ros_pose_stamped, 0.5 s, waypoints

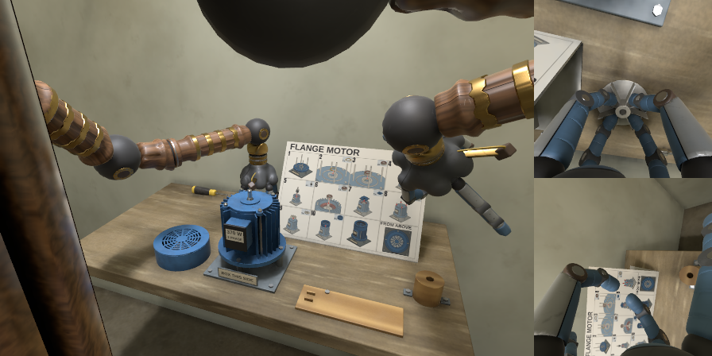R 580 -410 291, 77 -27 -57, -33 61 -73, 22, tips 0 -21 163, 146 0 158, 0 21 163, -146 0 157. L 769 90 24, 0 0 -100, -85 53 0, 34, tips 0 26 179, 26 0 180, 0 -28 179, -28 0 179. Base. Camera -138 -316 569, 85 35 -39, 37 -93 -2
right_pose: {position: {x: 0.5798, y: -0.4099, z: 0.2906}, orientation: {x: -0.327, y: 0.825, z: -0.301, w: 0.350}}
right_gripper: {position: 0.0222}
right_thumb: {thumb_x: 0.0000, thumb_y: -0.0211, thumb_z: 0.1631}
right_index: {index_x: 0.1456, index_y: 0.0000, index_z: 0.1576}
right_middle: {middle_x: -0.0002, middle_y: 0.0207, middle_z: 0.1634}
right_ring: {ring_x: -0.1456, ring_y: 0.0000, ring_z: 0.1573}
left_pose: {position: {x: 0.7691, y: 0.0897, z: 0.0236}, orientation: {x: 0.484, y: -0.875, z: 0.000, w: 0.001}}
left_gripper: {position: 0.0342}
left_thumb: {thumb_x: 0.0000, thumb_y: 0.0258, thumb_z: 0.1793}
left_index: {index_x: 0.0263, index_y: -0.0002, index_z: 0.1798}
left_middle: {middle_x: -0.0002, middle_y: -0.0279, middle_z: 0.1790}
left_ring: {ring_x: -0.0278, ring_y: -0.0002, ring_z: 0.1790}
base: {forward: 0.0000, left: 0.0000, turn_left: 0.000}

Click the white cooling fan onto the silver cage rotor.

right_pose: {position: {x: 0.5800, y: -0.4105, z: 0.2903}, orientation: {x: -0.327, y: 0.825, z: -0.301, w: 0.350}}
right_index: {index_x: 0.1449, index_y: 0.0000, index_z: 0.1582}
right_ring: {ring_x: -0.1452, ring_y: 0.0000, ring_z: 0.1581}
left_pose: {position: {x: 0.7694, y: 0.0892, z: 0.0239}, orientation: {x: 0.483, y: -0.875, z: 0.001, w: -0.001}}
left_gripper: {position: 0.0115}
left_thumb: {thumb_x: 0.0000, thumb_y: 0.0127, thumb_z: 0.1754}
left_index: {index_x: 0.0104, index_y: -0.0005, index_z: 0.1739}
left_middle: {middle_x: -0.0002, middle_y: -0.0119, middle_z: 0.1737}
left_ring: {ring_x: -0.0116, ring_y: -0.0003, ring_z: 0.1737}
base: {forward: 0.0001, left: 0.0000, turn_left: 0.000}
